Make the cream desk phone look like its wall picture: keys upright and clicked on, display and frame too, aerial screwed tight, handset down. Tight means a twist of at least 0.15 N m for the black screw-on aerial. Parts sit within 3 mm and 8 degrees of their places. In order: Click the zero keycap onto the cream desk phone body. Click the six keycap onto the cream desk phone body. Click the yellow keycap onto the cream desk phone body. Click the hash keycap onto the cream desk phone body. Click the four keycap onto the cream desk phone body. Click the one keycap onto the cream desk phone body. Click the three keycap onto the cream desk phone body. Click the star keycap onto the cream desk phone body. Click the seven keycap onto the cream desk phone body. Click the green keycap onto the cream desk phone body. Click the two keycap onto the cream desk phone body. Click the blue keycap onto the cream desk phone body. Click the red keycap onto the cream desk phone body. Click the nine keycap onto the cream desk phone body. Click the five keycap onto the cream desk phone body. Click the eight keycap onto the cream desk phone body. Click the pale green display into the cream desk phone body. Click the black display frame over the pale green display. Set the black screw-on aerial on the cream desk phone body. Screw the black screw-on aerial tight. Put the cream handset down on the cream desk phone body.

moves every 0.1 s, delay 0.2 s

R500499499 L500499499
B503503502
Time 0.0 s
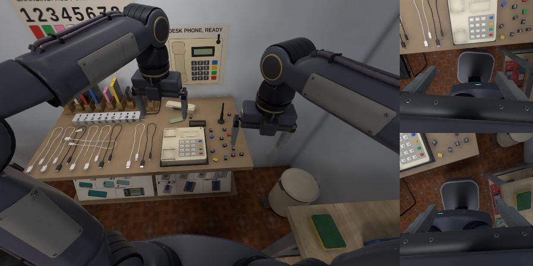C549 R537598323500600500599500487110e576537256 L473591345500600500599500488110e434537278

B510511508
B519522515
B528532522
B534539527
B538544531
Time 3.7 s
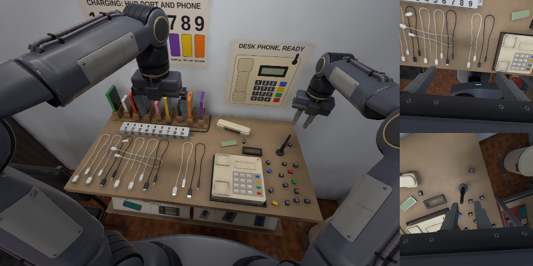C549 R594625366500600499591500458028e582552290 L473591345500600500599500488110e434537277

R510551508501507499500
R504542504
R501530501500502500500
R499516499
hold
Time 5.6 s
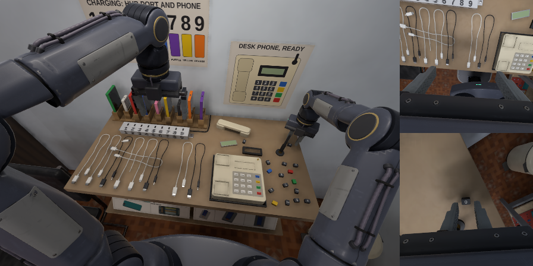C549 R602660373500600500585500448028e587567303 L473591345500600500599500488110e434537277

hold
hold
R499499499500500500472
hold
hold
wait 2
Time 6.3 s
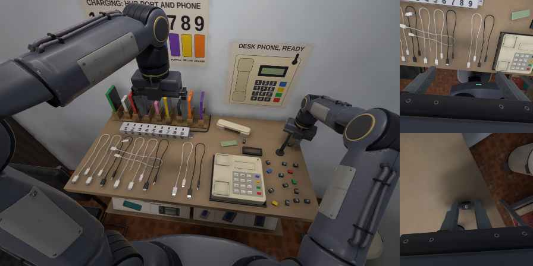C549 R602663373500600500585500448028e587568304 L473591345500600500599500488110e434537277

hold
hold
hold
R500492499
R500484499
R499469499500498500500
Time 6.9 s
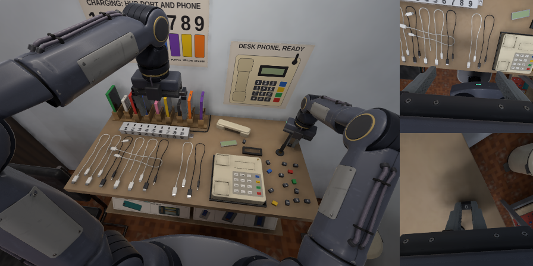C549 R602663373500600500585500448017e587568304 L473591345500600500599500488110e434537277

R499456499500497500500
R499443498500495500500
R495437495500494500500
R484444485500494500500
R472453475500494500500
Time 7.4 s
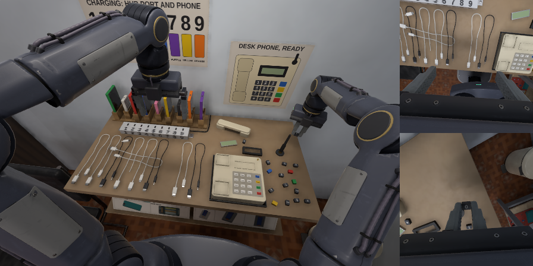C549 R601641372500600501588500453017e585562299 L473591345500600500599500488110e433537277

R462471464499493500500
R455487458499493500500
R452496456499494500500
R450498454500494500500
R451500455500494500500
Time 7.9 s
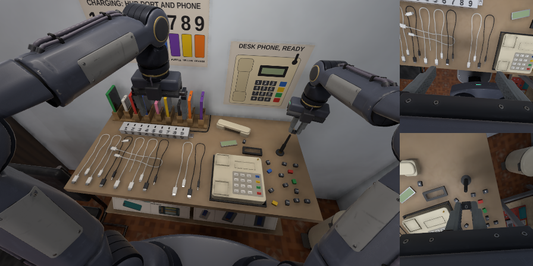C549 R583624356500600501593500464017e580547282 L473591345500600500599500488110e434537277

R450500454499494501500
R451501455499494501500
R452504457500494500500
R455515459500493500500
R459528462499493501500
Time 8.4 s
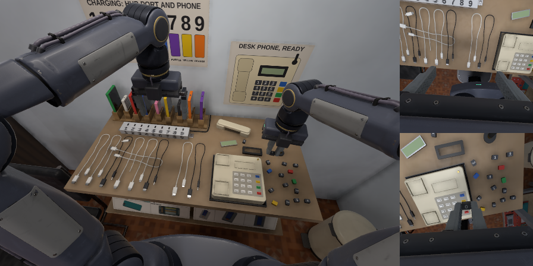C549 R557625333500600501597500474017e577539263 L473591345500600500599500488110e434537278

R468541470499494501500
R477548479500495501500
R484545486500496501500
R490533490
R495518494500499500500
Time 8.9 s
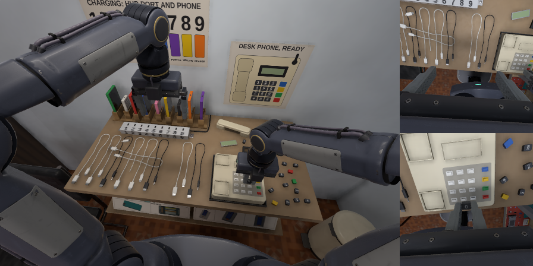C549 R539644317500600500599500485017e575538263 L473591345500600500599500488110e434537278

hold
hold
hold
hold
hold
R501500500
